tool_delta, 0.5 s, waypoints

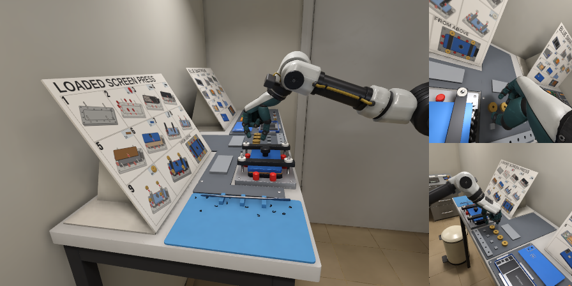R 119 196 670, -1 100 1, -76 -1 65, 20, tips 15 22 124, 15 72 126, 6 43 74, -10 40 66, -21 39 60. Base. Camera 240, -2 31 95, 100 6 0

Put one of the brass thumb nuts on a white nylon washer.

R500500528499500501501t500501500i500500500m500500499r500500500l500500500
